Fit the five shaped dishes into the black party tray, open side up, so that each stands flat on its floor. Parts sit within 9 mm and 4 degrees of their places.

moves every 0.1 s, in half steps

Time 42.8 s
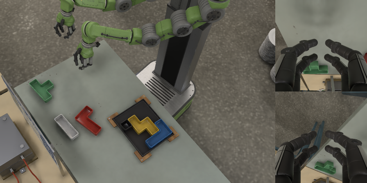C560 R423880555483598488594513469016t518484646i518516647m482516646r482484646e501845590 L451890511477595480564500423015t518516646i518485646m482485647r482515646e542844531

B549505547
B549506548
B547506546
B542505542
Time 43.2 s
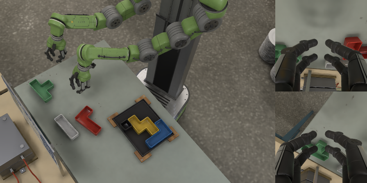C560 R417880514485598486598513483016t518484646i518516647m482516646r482484646e490845560 L452890474480595478574500433015t518516646i518485646m482485647r482515646e538844508

B536504536
B529502528
B521501519
B510501510
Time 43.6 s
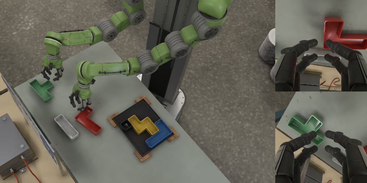C560 R417880488486598485599513492016t518484646i518516647m482516646r482484646e486845541 L454890451482595476580500440015t518516646i518485646m482485647r482515646e538844493

hold
hold
hold
hold
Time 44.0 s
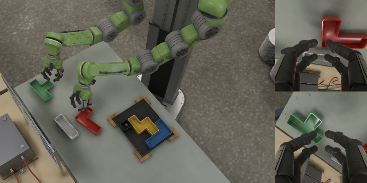C560 R418880488486598484599513492016t518484646i518516647m482516646r482484646e486845540 L455889452482595475580500440015t518516646i518485646m482485647r482515646e538844493

hold
hold
hold
hold
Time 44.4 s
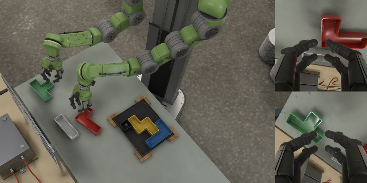C560 R417880487486598484599513492016t518484646i518516647m482516646r482484646e485845540 L455890450482595476580500440015t518516646i518485646m482485647r482515646e538844492

hold
L503498503
L504506501
L504514499
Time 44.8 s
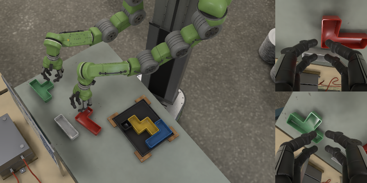C560 R417880487486598484599513492016t518484646i518516647m482516646r482484646e485845540 L455890451482595476580500440015t518516646i518485646m482485647r482515646e538844492

L504524499500500502500
L504530499
L504536501
L503540503
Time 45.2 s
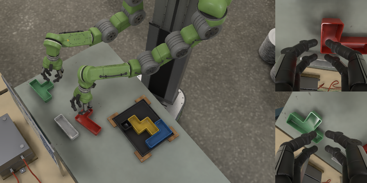C560 R417880487486598484599513492016t518484646i518516647m482516646r482484646e485845540 L455896451481595476580500440015t518516646i518485646m482485647r482515646e539846493

L503538503
L502532500
L502522500
L502512500
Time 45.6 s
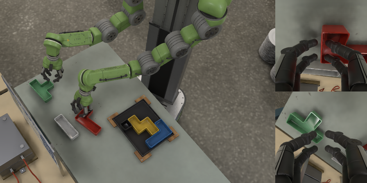C560 R417880487486598484599513492016t518484646i518516647m482516646r482484646e485845540 L455905451482595476580500440015t518516646i518485646m482485647r482515646e540846493

L504504501
hold
hold
hold
Lt500496500i500504500m500505500r500496500
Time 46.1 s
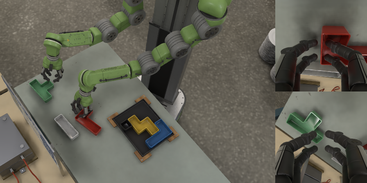C560 R417880487486598484599513492016t518484646i518516647m482516646r482484646e485845540 L455906451481595475580500440014t518515646i518485646m482485647r482515646e540847493

hold
Lt500496500i500505500m500505500r500496500
Lt500496500i500505500m500505500r500496500
Lt500496500i500505500m500505500r500496500
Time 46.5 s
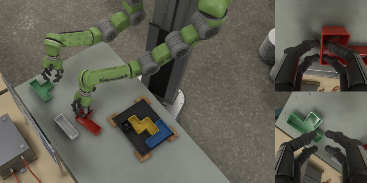C560 R417880487486598484599513492016t518484646i518516647m482516646r482484646e485845540 L455905451481595475580500440004t518510646i518490647m482491647r482510646e540847493

Lt500496500i500505500m500505500r500496500
Lt500500501i500505500m500505500r500495500
Lt500499500i500501500m500502499r500499500
Lt500489495i500516492m500517491r500484492
Lt500478487i500530480m500531479r500470480
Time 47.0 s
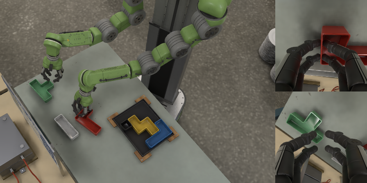C560 R417880487486598484599513492016t518484646i518516647m482516646r482484646e485845540 L455905451481595475580500440000t518508646i518494646m482494647r482508646e540847493

Lt500471481i500539470m500540470r500461471
Li500537472m500539471
R500498500500498500500 Lt500474483r500463473
R494500499502492502500
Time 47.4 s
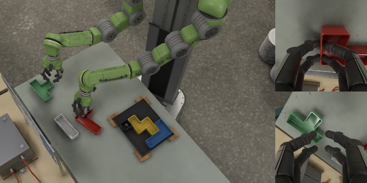C560 R417880487486598484599513493016t518484646i518516647m482516646r482484646e485845540 L455906451482595476580500440000t518507645i518494646m482494646r482507645e540847493

R488502497503486505500 L504492501498500500500i500537472
R482504496505482505500 L502480500497500497500
R476506497505476507500 L504462501497502497500
R472508496505472507500 L510446502497506497500
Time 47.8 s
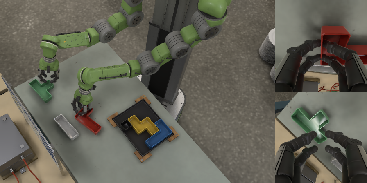C560 R412882486484598485598517510016t518484646i518516647m482516646r482484646e482844538 L456900451483595474579498439000t518507645i518495646m482495646r482507645e539846493

R470508495506472508500 L522444503497510495500
R471508493506472510500 L532450503497516495500
R471508493505470507500 L544462504497524495500
R470506495505470505500 L554476504497532495500
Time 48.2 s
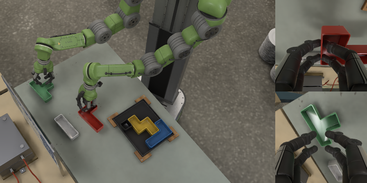C560 R404884484483598486592520532016t518484646i518516647m482516646r482484646e478842536 L463891451481595474569494428000t518507645i518495646m482495646r482507645e544851494

R468502495508470502500 L558488505497536497500
R469502493511472498500 L560494505495538497500
R467502492511472496500 L561496504497538495500
R466504494512470492500 L561496504498536498500
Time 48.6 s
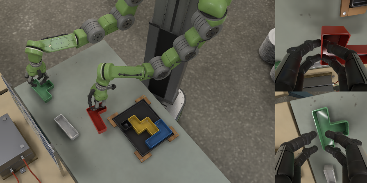C560 R397886483488599490585516551016t518484646i518516647m482516646r482484646e469836531 L474889452476594477549492413000t518507645i518495646m482495646r482507645e554859495

R471512493513472489500 L561496504498536498500
R475524494513476489500 L563498504498538498500
R482528496508482492500 L561498504500538498500
R488522499506488493500 L561498504500538498500
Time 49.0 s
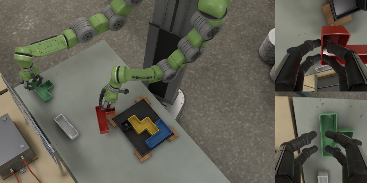C560 R391891482498600498574503567016t518484646i518516647m482516646r482484646e458828525 L486889453471594484523491403000t518507645i518495646m482495646r482507645e565865496

R494514501503492497500 L561498504500538500500
L561498504500538500500
L563500504500538498500
L560500505500538498500
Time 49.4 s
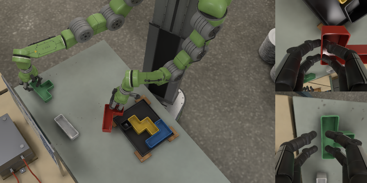C560 R390893482500600499572500569016t518484646i518516647m482516646r482484646e456826524 L501889454468595494491491401000t518507645i518495646m482495646r482507645e574868496

L558500505500538500500
L559502503500538500500
L559502503500538500500
L559502503500538500500
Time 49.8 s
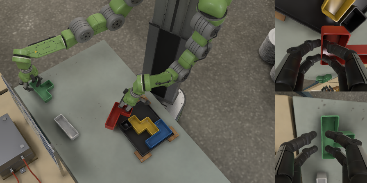C560 R390893482500600499572501569016t518484646i518516647m482516646r482484646e456826524 L513889455467594504463491407000t518507645i518495646m482495646r482507645e582869498

L559502503500538500500
L558502505500536498500
L558504505498536498500
L558506505498538500500
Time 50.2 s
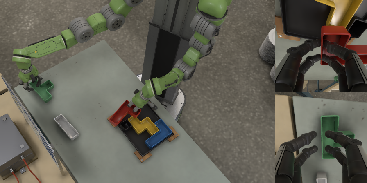C560 R390893482500600499572501569016t518484646i518516647m482516646r482484646e456826524 L525890456470595512439491421000t518507645i518495646m482495646r482507645e588867500

L554508504500536500500
L547508502500530500500
L536506502500524500500
L526504502500516500500
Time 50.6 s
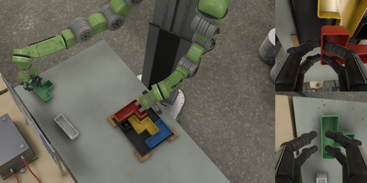C560 R390893482500600499572501569016t518484646i518516647m482516646r482484646e456826524 L534892456473594519424491436000t518507645i518495646m482495646r482507645e593864502

L516502502500510500500
L510500502
Le503474505
hold
L502498500
Le502474502
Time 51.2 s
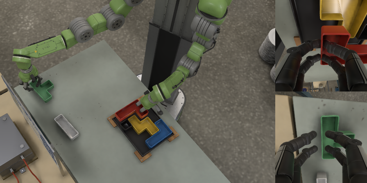C560 R390893482500600499572501569016t518484646i518516647m482516646r482484646e456826524 L536892456474594519422491438000t518507645i518495646m482495646r482507645e593863503

hold
hold
L502502502502502500500
L499504504506502499500
L499506504
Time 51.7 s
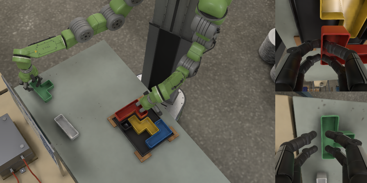C560 R390893482500600499572501569016t518484646i518516647m482516646r482484646e456826524 L535893457475594522421493438000t518507645i518495646m482495646r482507645e593862502

L502510502504500499500
L502514502e498500500
R504500501 L502516500e500502502
R504508501502500500500 L504520501e505506503
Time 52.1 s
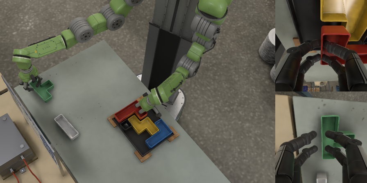C560 R390893482500600500572500569016t518484646i518516647m482516646r482484646e456826524 L535897457475594524421495438000t518507645i518495646m482495646r482507645e593862502

R504520501e497500495 L503522503e502514502
R504528501e497496497 L502522502500500502500e502516502
R503534503 L502524500
R502532502500500500500 L502522500
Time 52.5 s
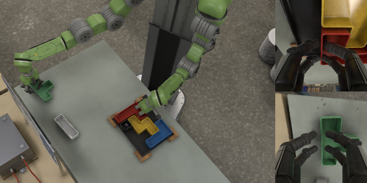C560 R391900482500600500572500569016t518484646i518516647m482516646r482484646e455827523 L535902457475594524421495438000t518507645i518495646m482495646r482507645e593865503

R503528503 L504518501
R504520501 L504512501t500474484m500537472
R504512501 L504508501
hold
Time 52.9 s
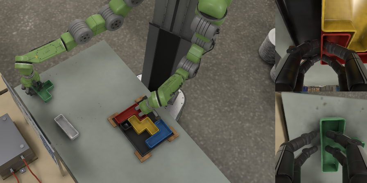C560 R391905482500600501572499569016t518484646i518516647m482516646r482484646e455829523 L535905457475594523421494438000t518507645i518495645m482495646r482507645e594866503

hold
R502498500
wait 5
R504496499
hold
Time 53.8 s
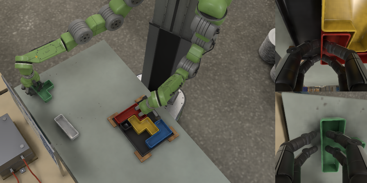C560 R390905482500600500572500569016t518484646i518516647m482516646r482484646e455829523 L535905457475594523421494438000t518507645i518495645m482495646r482507645e594867504

R504498501
hold
hold
L502498500500500500500
hold
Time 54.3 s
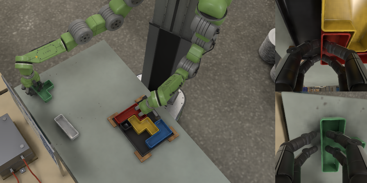C560 R391905482500600501572500569016t518484646i518516647m482516646r482484646e455829523 L535905457475594523421494438000t518507645i518495645m482495646r482507645e594866504

hold
hold
Rt500504500i500495500m500497500r500503500 L504500501t500484491i500525485m500525486r500475486
Rt500505500m500496500r500504500 Lt500497499i500505498m500505498r500495498
Ri500495500 Lt500501500i500499500m500499500r500501500
